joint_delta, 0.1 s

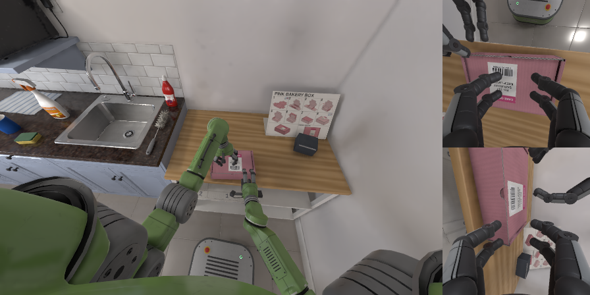R joints -34 -57 56 82 -48 -33 72, 464 -58 909, 91 14 -39, 39 6 92, 49, tips 18 -32 147, 18 32 147, -18 32 147, -18 -32 147. L joints -13 -9 73 39 53 -123 -24, 523 53 932, 2 -18 -98, -14 97 -18, 49, tips 18 32 147, 18 -32 147, -18 -34 147, -18 33 146. Torso joints 765. Base. Camera 104 11 1604, 60 10 -80, 17 -99 0

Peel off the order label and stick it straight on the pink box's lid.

R592442575550754491220501t500500500i500501500m500500500r500500500 L595450536528597488434501t500500500m500501500r500499500 B500500500
